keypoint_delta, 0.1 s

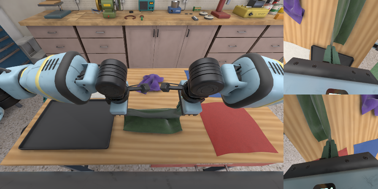R 157 374 256, 2 97 24, 1 -24 97, 3. L -71 377 256, 1 97 24, -1 24 -97, 3. Base. Head 0 49. Camera 1360, 0 75 66, 100 0 0

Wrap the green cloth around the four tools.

R500503474500502497500500506 L500503474500501496500498505 B500500500
